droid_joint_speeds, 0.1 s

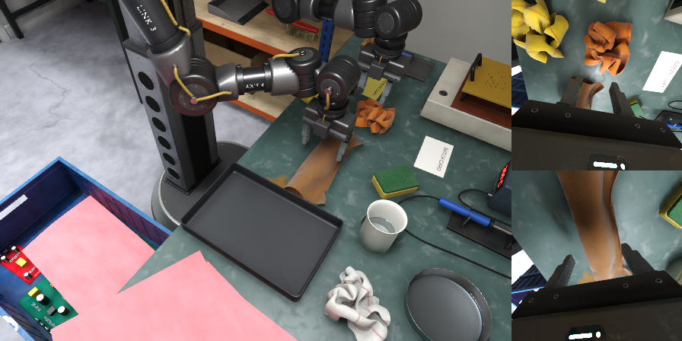R joints 16 -4 -43 85 42 -102 -88, 440 -51 71, 0 0 -100, 100 -1 0, 86. L joints 13 -6 -12 96 -9 -111 -69, 476 136 125, 0 0 -100, 100 -1 0, 50. Torso joints 866. Base. Camera 637 -634 741, -35 51 -79, 83 56 0

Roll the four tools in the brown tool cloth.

[-0.07, -0.09, 0.09, -0.16, -0.04, 0.19, -0.04, 0.24, 0.00, 0.00, 0.00, 0.01, 0.00, 0.00, 0.00, 0.55, 0.000, 0.000, 0.000, 0.00]
